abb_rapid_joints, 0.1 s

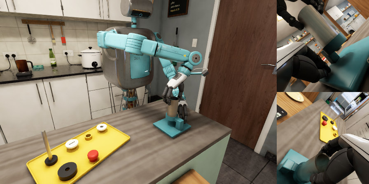R joints 93 8 -104 58 81 -110 156, 537 -172 150, 0 0 -100, -30 -95 0, 47, tips 15 14 125, 24 76 125, 6 76 125. L joints 41 1 -59 57 10 -4 21, 570 -118 26, 44 -44 -78, -55 55 -62, 0, tips 13 -48 122, 22 -51 126, 4 -51 127. Torso joints 348. Base. Camera 868 -727 437, -67 64 -36, 69 73 1
T_ROB_R: MoveAbsJ [93.1,8.2,-104.3,57.8,81.4,-110.3,155.9], vmax, fine, tool0;
T_ROB_R: g_MoveTo 47.0;
T_ROB_R: Set_thumb [14.9,14.3,124.5];
T_ROB_R: Set_index [24.5,76.4,125.3];
T_ROB_R: Set_middle [5.6,76.2,125.4];
T_ROB_L: MoveAbsJ [41.1,0.9,-58.6,57.4,10.4,-3.7,20.9], vmax, fine, tool0;
T_ROB_L: g_MoveTo 0.0;
T_ROB_L: Set_thumb [13.1,-48.0,122.0];
T_ROB_L: Set_index [21.9,-50.6,125.7];
T_ROB_L: Set_middle [3.6,-51.0,126.5];
Set_torso [347.7];
Set_base [0.0,0.0,0.0];

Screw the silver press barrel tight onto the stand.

T_ROB_R: MoveAbsJ [93.7,8.3,-103.9,57.8,81.7,-111.0,155.9], vmax, fine, tool0;
T_ROB_R: g_MoveTo 56.8;
T_ROB_R: Set_thumb [15.9,8.3,124.5];
T_ROB_R: Set_index [24.5,83.4,125.3];
T_ROB_R: Set_middle [5.6,83.2,125.4];
T_ROB_L: MoveAbsJ [41.3,0.7,-58.9,56.2,10.5,-3.4,21.0], vmax, fine, tool0;
T_ROB_L: Set_thumb [15.9,-47.1,122.6];
T_ROB_L: Set_index [20.5,-43.1,122.9];
T_ROB_L: Set_middle [4.2,-46.3,124.4];
Set_base [-0.1,-0.1,0.0];
